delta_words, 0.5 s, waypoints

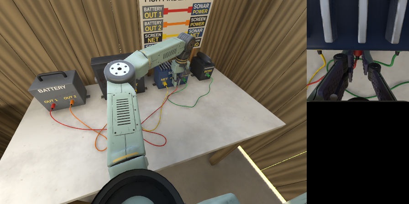R 144 458 602, -2 100 7, 95 0 31, 14. Base. Head -17 47. Camera 1321, 0 73 69, 100 0 0

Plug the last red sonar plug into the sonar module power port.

R left 5 away 15 tipaway 0 close 14 B500500500
